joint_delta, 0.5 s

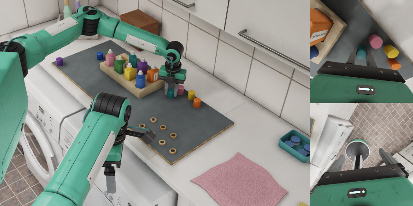R joints 112 45 -88 117 -69 98 -106, 471 -172 306, 0 0 -100, 0 -100 0, 110. L joints 87 61 -102 75 -88 76 -91, 638 526 36, 0 0 -100, 96 -26 0, 29. Torso joints 688. Base. Camera 572 -866 1101, 0 78 -63, 100 3 3

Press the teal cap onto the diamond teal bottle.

R500500500501500500501500 L520514502512503523502471 B500500500
